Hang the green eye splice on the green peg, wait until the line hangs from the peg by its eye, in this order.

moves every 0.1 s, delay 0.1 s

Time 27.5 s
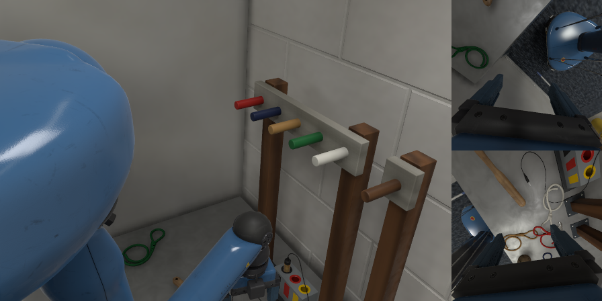C529 R518689406501600504596498527094e464656349 L415688444501600500458501409094e371650380

hold
B500500497
B501501488
B502501476
B504502464
B505502454
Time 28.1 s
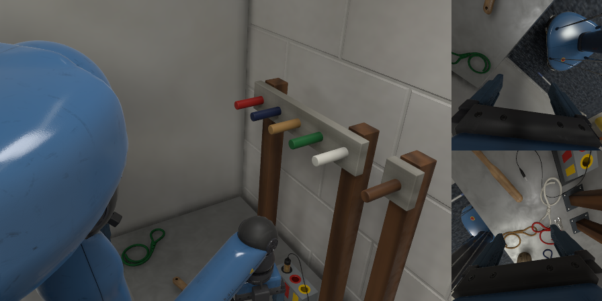C529 R521688400501600504598498522094e465656348 L421688444501600500454501411094e373650382

B505503445
B506503437
B507504431
B507503427
B507503424
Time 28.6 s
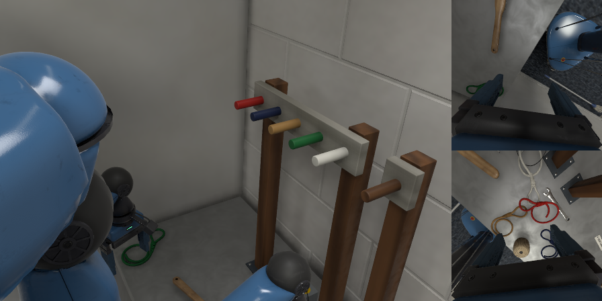C529 R533689375502600504600498499094e466656338 L446688441501600500434501425094e384650391

B508504424
B507504426
B507503430
B506503435
B505503443
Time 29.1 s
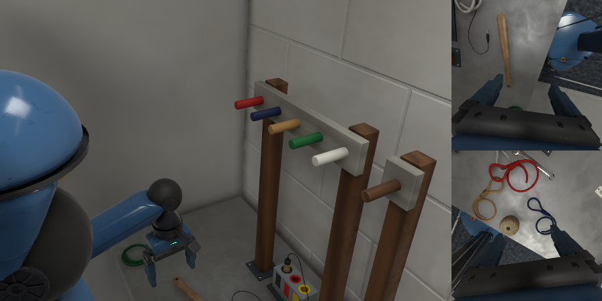C529 R540689342503600503596498471094e465656324 L474688429501600500416501446094e401650399

B504502452
B504502462
B503502473
B502501485
hold
